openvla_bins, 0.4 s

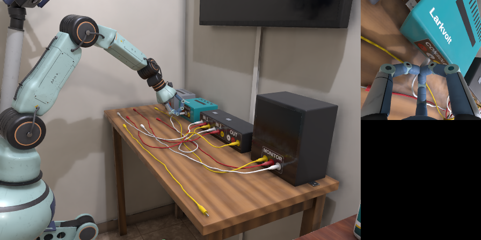R -8 -29 1369, 53 77 36, 59 -3 -81, 0, tips 0 -9 133, 5 2 130, -6 6 134. Base. Camera 436, 1 -95 -31

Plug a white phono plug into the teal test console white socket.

125 128 127 128 128 128 21 128 130 126 125 126 124 131 126 123 128 128 128
